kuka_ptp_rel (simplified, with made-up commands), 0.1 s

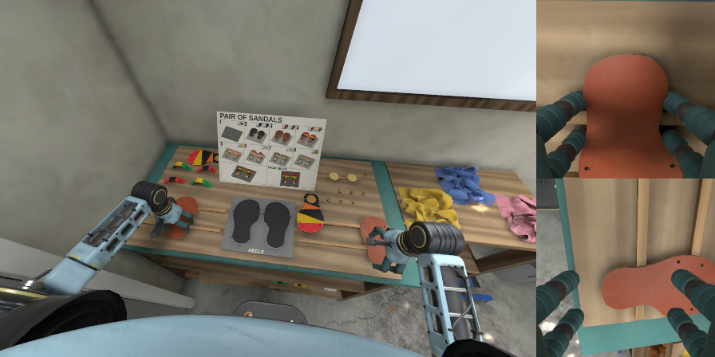R joints -21 16 11 127 20 -98 2, 340 -317 954, 17 1 -99, 99 0 17, 73, tips 19 -45 131, 19 45 131, -19 45 131, -19 -45 131. L joints -4 42 -10 96 41 -83 -79, 383 378 878, 1 0 -100, 1 100 0, 58, tips 18 36 131, 19 -38 131, -19 -42 131, -19 41 131. Torso joints 874. Base. Head 6 53. Camera 126 9 1566, 60 7 -80, 11 -99 0

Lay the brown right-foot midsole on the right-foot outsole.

R: GRIP(73.9)
L: PTP_REL {A1 -0.06, A2 0.12, A3 0.11, A4 0.47, A5 0.09, A6 -0.34, A7 0.22}
L: GRIP(43.4)
